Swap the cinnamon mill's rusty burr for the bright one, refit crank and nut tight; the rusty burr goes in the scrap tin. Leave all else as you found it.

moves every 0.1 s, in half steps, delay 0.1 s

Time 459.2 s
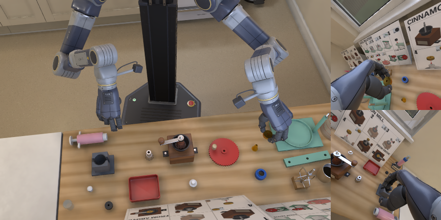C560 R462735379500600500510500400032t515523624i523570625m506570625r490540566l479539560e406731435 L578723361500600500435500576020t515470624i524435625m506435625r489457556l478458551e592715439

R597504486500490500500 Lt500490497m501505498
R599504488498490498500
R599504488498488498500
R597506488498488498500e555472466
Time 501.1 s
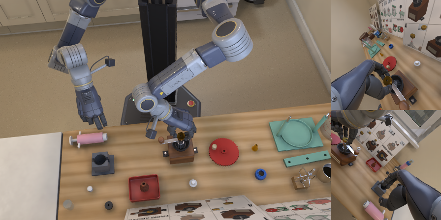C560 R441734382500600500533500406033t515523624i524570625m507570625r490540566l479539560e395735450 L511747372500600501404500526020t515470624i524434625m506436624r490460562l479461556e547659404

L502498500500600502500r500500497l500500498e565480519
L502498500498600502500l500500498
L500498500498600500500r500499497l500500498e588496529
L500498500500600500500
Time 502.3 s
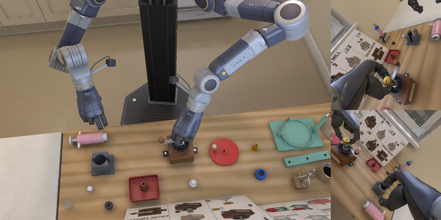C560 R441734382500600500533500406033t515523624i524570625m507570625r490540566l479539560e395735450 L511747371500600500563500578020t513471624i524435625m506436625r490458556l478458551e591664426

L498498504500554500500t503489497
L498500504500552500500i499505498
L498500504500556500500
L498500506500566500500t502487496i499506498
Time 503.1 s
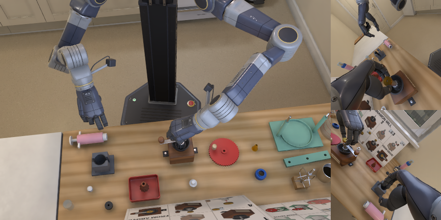C560 R441734382500600500533500406033t515523624i524570625m507570625r490540566l479539560e395735450 L511747371499600500599500484020t514470624i524435625m506436625r490457556l478458551e588687420

L500500506500602498500t502485495e415506435
L499500508500602498500
L499500508500602498500e402488444
L502498506502576498500e423486462
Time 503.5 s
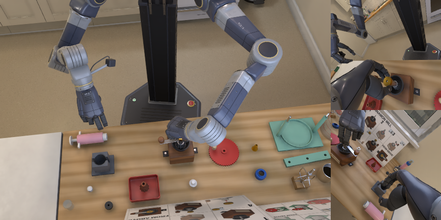C560 R441735382500600500533500406033t515523624i524570625m507570625r490540566l479539560e395735450 L510747371498600500560501420020t514472624i523436625m506437625r490457556l478458551e569687408

L502498504500534496500
hold
Lt502483495m500503499
L502498504500500500500
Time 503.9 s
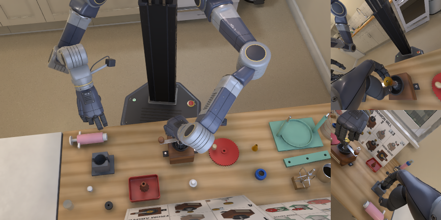C560 R441734382500600500533500406033t515523624i524570625m507570625r490540566l479539560e395735450 L510747371499600500547501412020t514472624i523436625m506437625r490457556l478458551e565686406

hold
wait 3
Lt501490498i499503499m500502499
L504500506498500496500t500499500i500501500m500501500
Lt500501500i500499500m500499500
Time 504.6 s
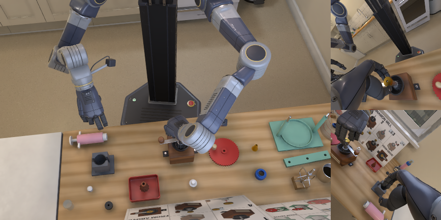C560 R441734382500600500533500406033t515523624i524570625m507570625r490540566l479539560e395735450 L510747371498600501547501412021t514472624i523436625m506437625r490457556l478458551e565687406

L504498504500494496500t500502500i500497500m500497500
L504500502500456496500t500502499i500495500m500495500
L502500500500418498500i500497500e571506536
L504500502500402500500t501501500i500499500m500498500
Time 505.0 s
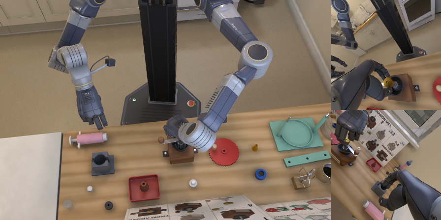C560 R441735382500600500533500406033t515523624i524570625m507570625r490540566l479539560e395736450 L510747372500600501566500424028t514476624i523432625m506433625r490457556l478458551e573687410

L504498502498398498500t501500500m500498500r500501502l500501501e586504559
L502498502498396498500i500499500m500498500r500503503e578490560
L500498502500398500500t501500500r500502506l501502505
L500498500500408502500m500499500r500501504l501501504e551460546
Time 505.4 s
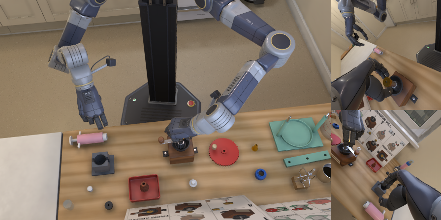C560 R442734382500600500533500406033t515523624i524570625m507570625r490540566l479539560e395735450 L511747372501600501600499492030t514476624i523431625m506431625r490460558l478459552e590686423

L500498500498416500500r500500503e526428526
L502498502498426500500r500499504l501501503e509412515
L500498504498438500500r500500504
L500500504500446500500r500500502l500501502e486438497
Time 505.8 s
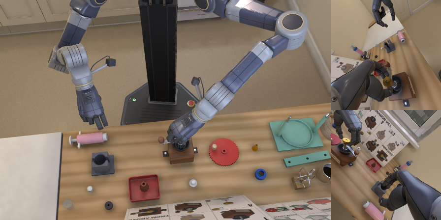C560 R441734382500600500533500406033t515523624i524570625m507570625r490540566l479539560e395735450 L511747371500600501586499550031t515477624i523431625m506430625r490459563l479461557e593668426

L498498504500450500500r500500502l500500502e488470495
L500498502500448500500i500499500e492492493
L500498502500446500500
L498498502500444500500
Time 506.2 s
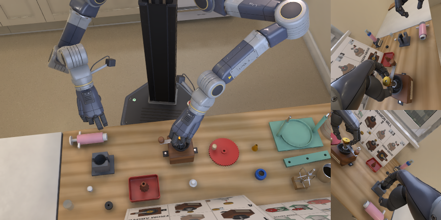C560 R441734382500600500533500406033t515523624i524570625m507570625r490540566l479539560e395735450 L511747372501600501560499580032t515477624i523430625m506430625r490460566l479461559e591664425

L500498500498442500500
L500500500498426500500e473530466
L498500500500408500500
L498498500500400500500e427526438
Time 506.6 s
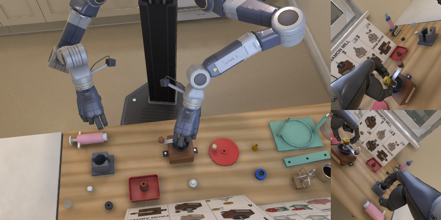C560 R441734382500600500533500406033t515523624i524570625m507570625r490540566l479539560e395735450 L511747372500600501513499599032t515477624i523430625m506430625r490459566l479461559e585671418

L500498502500398498500
L500500502500398498500e410526445
L500500504500398498500
Re500500498 L500500504502398498500e417522463
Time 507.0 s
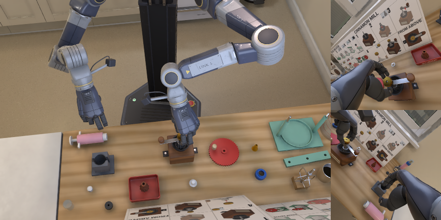C560 R441734382500600500533500406033t515523624i524570625m507570625r490540566l479539560e395735450 L511747371499600500440500580032t515477624i523430625m506430625r490459566l479461559e567677407

L500502504502398498500e416488471
L500500504502398498500e415456479
L500498502502398500500e423450488
L500496502500398500500e434468493
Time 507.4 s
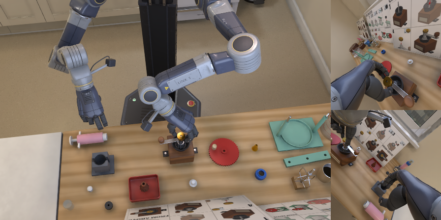C560 R441734382500600500533500406033t515523624i524570625m507570625r490540566l479539560e395735450 L511747372500600500401500514032t515477624i523430625m506430625r490459566l479461559e549670402

L500496502500402500500e448484496
L500498502500434500500
hold
L502500502502496502500
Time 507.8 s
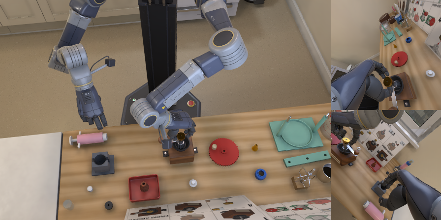C560 R441734382500600500533500406033t515523624i524570625m507570625r490540566l479539560e395735450 L511747372500600500410500457032t515477624i523430625m506430625r490459566l479461559e543669401

hold
hold
hold
hold
hold
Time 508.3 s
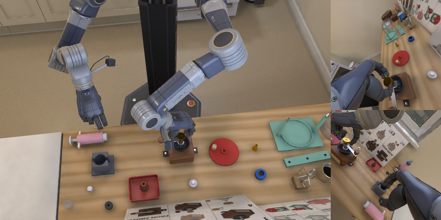C560 R441734382500600500533500406033t515523624i524570625m507570625r490540566l479539560e395735450 L511747371500600501410500456032t515477624i523430625m506430625r490459566l479461559e543669401

hold
L502498500
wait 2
Lt500499500m500502500
Lt500490500i500509500m500510500
Lt500489500i500510500m500511500
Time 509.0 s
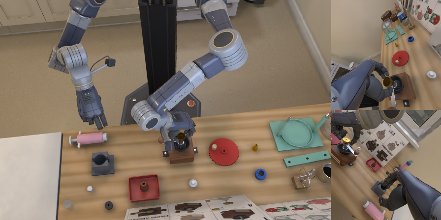C560 R441734382500600500533500406033t515523624i524570625m507570625r490540566l479539560e395735450 L511747371500600501410500456030t515476624i523430625m506431625r490459566l479461559e543669401

L502500504498508500500t500490500i500510500m500505500
L502500504498544500500t500497499i500498500m500501499e498480502
L500500502500582500500t501490497i499500499m500504497r500500497l500499498
L502500502500598500500t501484494i499504497m500507496l501500497e521462510
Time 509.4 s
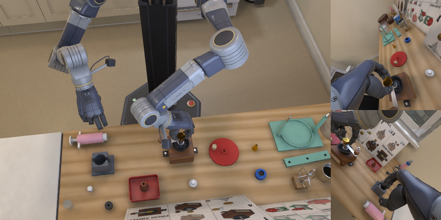C560 R441734382500600500533500406033t515523624i524570625m507570625r490540566l479539560e395735450 L511747371500600500402500479022t515472625i524435626m506436626r490459566l479461559e544665402

L502498502498600500500i499506498r500500497l501500497
L502498502498600500500t500484495i499508498m500509497r500500497l501500497e539462517
L502498502500600500500
L502498502500600500500r499500497l500500498e572486524
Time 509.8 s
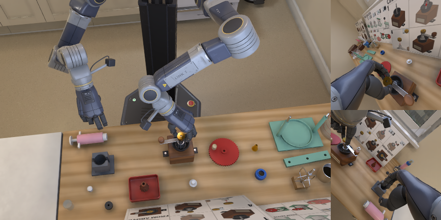C560 R441734382500600500533500406033t515523624i524570625m507570625r490540566l479539560e395735450 L511747372500600500415500553020t516471624i524435625m506436625r491460562l479461555e554656406

L502498500500600500500r499500497l500500498
L502498502500600500500e595502538
L500498502500600500500r500499497l500499498e603522544
L500498502500594502500e600534550
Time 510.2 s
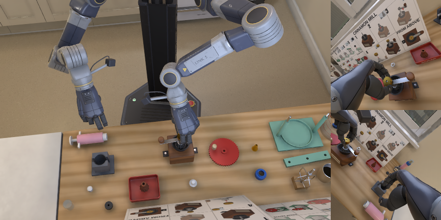C560 R441734382500600500533500406033t515523624i524570625m507570625r490540566l479539560e395735450 L511747372501600500477500597020t516471624i524435625m507436625r490460559l479461553e574657414

L500498502500586502500e588534551
L500500504500576502500e565534543
L500498504500562502500r500499499l500499499e544520533
L500500504500554500500e528518522
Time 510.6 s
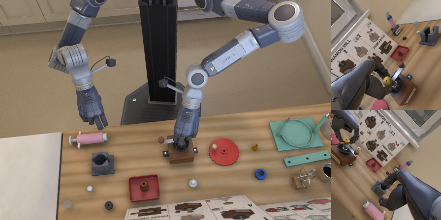C560 R441734382500600500533500406033t515523624i524570625m507570625r490540566l479539560e395735450 L511747371501600500539500592020t516470624i524435625m507436625r490459557l479460552e589663423

L500500502502552500500e521516516
L500500502502552502500
L500500502502550502500
L500498502502550500500
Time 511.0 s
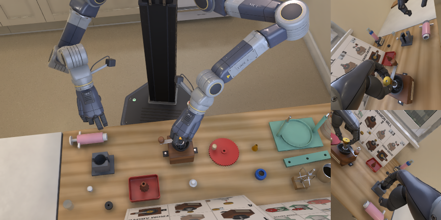C560 R441734382500600500533500406033t515523624i524570625m507570625r490540566l479539560e395735450 L511747371501600500572500569020t516470624i524435625m507436625r490458556l478459551e593667426

L500500502500554500500
L500500504500562500500t499484496r500499499l500499500
L500498504500572500500
L500500504500582500500e470556470
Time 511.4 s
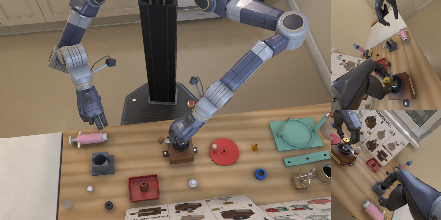C560 R441734382500600500533500406033t515523624i524570625m507570625r490540566l479539560e395735450 L511747371500600500595500532020t515470624i524435625m507436625r490458556l478458551e594683426

L500500504500592500500
L500500504500600498500e432522441
L500500504500602498500
L500500504500602498500e409498437
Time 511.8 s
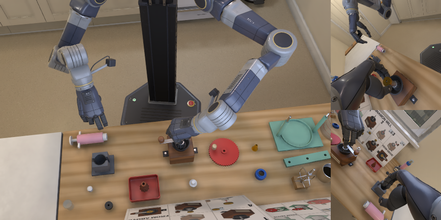C560 R441734382500600500533500406033t515523624i524570625m507570625r490540566l479539560e395735450 L511747371500600500592500462020t514471624i524436625m507436625r490457556l478458551e580688415

L500500504500602500500
L500500504500586500500e417488457
L500500504500546498500
hold
